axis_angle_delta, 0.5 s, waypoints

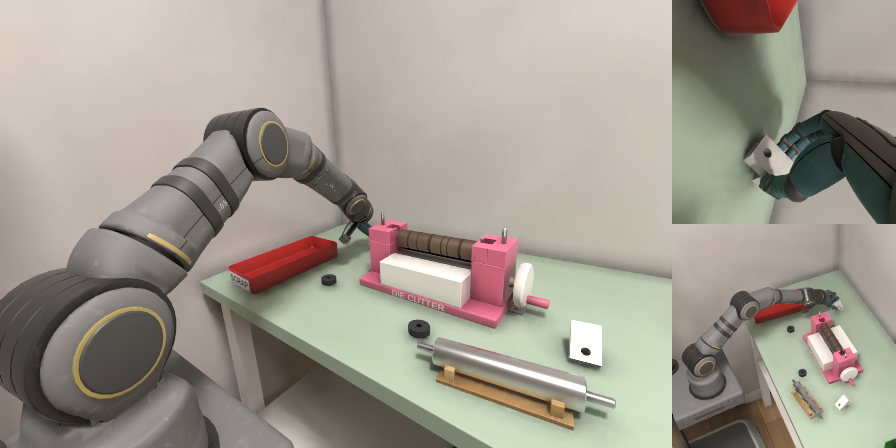R 715 128 30, 57 -35 -74, 53 85 0, 27, tips 13 19 104, 18 59 105, 3 59 105. Base. Camera 21 -308 313, 74 62 -28, 62 -78 -8

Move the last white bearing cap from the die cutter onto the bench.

position: -1.0 0.5 1.8; rotation: -0.97 0.15 -0.17 0.1; gripper: 4.4; thumb: 0.0 -1.0 0.0; index: 0.0 1.1 0.0; middle: 0.0 1.0 0.0
base: 0.0 0.0 0.0
